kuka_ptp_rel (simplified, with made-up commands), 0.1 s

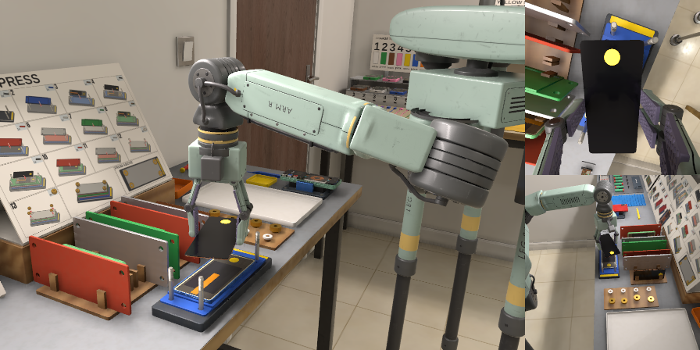R joints -44 105 74 108 70 99 65, 660 -98 962, 0 0 -100, -73 68 0, 69. Torso joints 617. Base. Camera 1034 572 1306, -54 -78 -31, -83 56 3

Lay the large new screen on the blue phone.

PTP_REL {A1 0.03, A2 -1.28, A3 0.80, A4 0.89, A5 1.47, A6 -0.47, A7 4.09}
GRIP(57.7)
